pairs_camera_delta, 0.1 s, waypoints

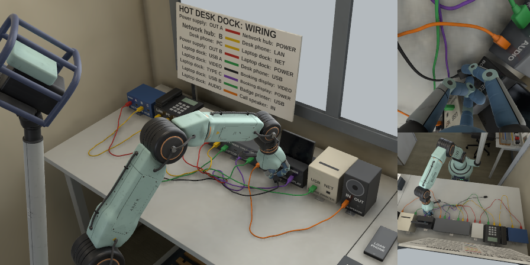R 255 148 1725, 22 66 72, 62 -66 42, 24, tips 0 28 102, 11 -3 145, -6 18 145. Base. Camera 1179, -7 -81 -58

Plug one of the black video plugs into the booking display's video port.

position x=-9 y=+5 z=-3 rotation rx=-0.1 ry=-0.6 rz=-0.5 grip=-15 thumb thumb_x=+0 thumb_y=+0 thumb_z=+1 index index_x=-8 index_y=+5 index_z=-2 middle middle_x=+7 middle_y=-7 middle_z=-4 | base forward=+0 left=-1 turn_left=+0.0
